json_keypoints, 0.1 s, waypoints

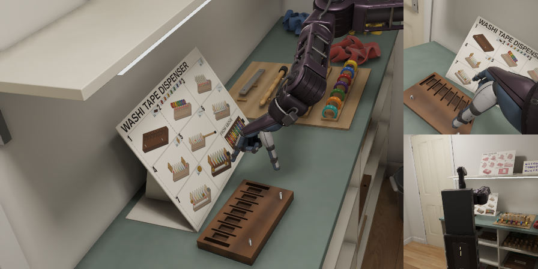R 571 109 145, 11 23 -97, 95 -31 4, 61, tips 13 -11 103, 13 89 104, 5 36 63, -9 34 56, -18 33 50. Base. Camera 488 992 785, 18 -83 -53, -98 -12 -14
{"arm": {"points": [557.1, 81.6, 261.4, 532.2, 120.9, 143.7, 608.9, 96.2, 146.8], "thumb": [12.7, -10.6, 103.2], "index": [12.9, 88.8, 103.9], "middle": [5.0, 36.3, 62.6], "ring": [-8.6, 34.0, 55.7], "little": [-17.6, 32.5, 50.4]}, "base": [0.0, 0.0, 0.000]}

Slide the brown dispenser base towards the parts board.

{"arm": {"points": [553.5, 114.9, 220.2, 531.7, 165.6, 106.2, 605.8, 133.5, 106.4], "thumb": [12.5, -10.3, 103.3], "index": [13.8, 89.0, 104.3], "middle": [4.8, 36.3, 62.9], "ring": [-8.7, 33.2, 56.0], "little": [-18.1, 32.4, 50.7]}, "base": [0.0, 0.2, 0.000]}
